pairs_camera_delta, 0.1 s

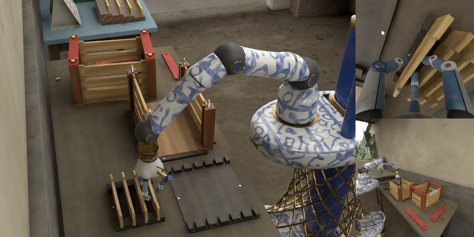R -92 242 1564, 0 81 59, -96 16 -22, 36, tips 0 -26 147, 22 13 147, -23 13 147. Base. Camera 1953, 0 -80 -59

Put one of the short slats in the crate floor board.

position x=+0 y=+0 z=+0 grip=-9 thumb thumb_x=+0 thumb_y=+6 thumb_z=+0 index index_x=-5 index_y=-3 index_z=+0 middle middle_x=+5 middle_y=-3 middle_z=+0 | base forward=+0 left=+0 turn_left=+0.0
